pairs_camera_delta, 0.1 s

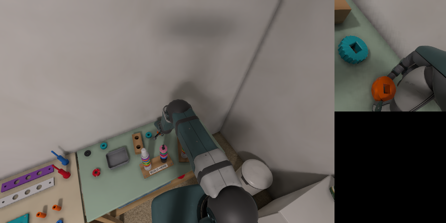R -52 144 1187, 10 58 81, -47 -68 55, 29, tips 15 16 124, 15 77 125, 6 44 74. Base. Camera 1033, 0 -63 -78

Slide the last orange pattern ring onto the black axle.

position x=+0 y=+0 z=+0 grip=-18 thumb thumb_x=+0 thumb_y=+6 thumb_z=-1 index index_x=+0 index_y=-8 index_z=-1 middle middle_x=+0 middle_y=+0 middle_z=-1 | base forward=+0 left=+0 turn_left=+0.0
